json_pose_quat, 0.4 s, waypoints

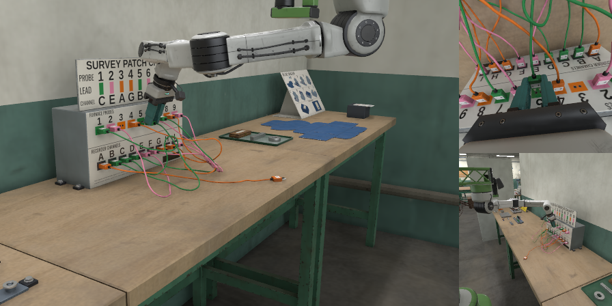R 966 50 187, 37 0 -93, -1 100 0, 24. Base. Camera -16 1195 449, 50 -83 -24, -86 -52 2
{"arm": {"position": [0.966, 0.050, 0.187], "rotation": [0.191, -0.005, 0.982, 0.000], "gripper": 0.024}, "base": [0.000, 0.000, 0.000]}

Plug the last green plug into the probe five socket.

{"arm": {"position": [0.969, 0.050, 0.187], "gripper": 0.014}}
